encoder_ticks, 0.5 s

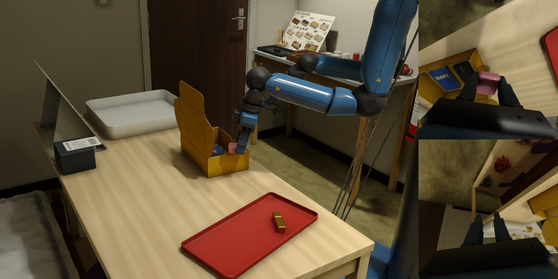R joints -25 -13 112 -16 -65 27, 468 -97 122, 62 1 -78, -1 100 0, 26. L joints 10 -1 106 -1 -93 6, 464 291 106, 20 6 -98, -28 96 0, 44. Torso joints 757. Base. Camera 137 1472 663, 31 -86 -40, -94 -34 0
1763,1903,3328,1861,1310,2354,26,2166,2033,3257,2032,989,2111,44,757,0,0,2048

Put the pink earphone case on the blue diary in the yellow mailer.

1764,1903,3328,1862,1310,2354,26,2005,2212,3049,1964,989,2483,34,757,0,0,2048
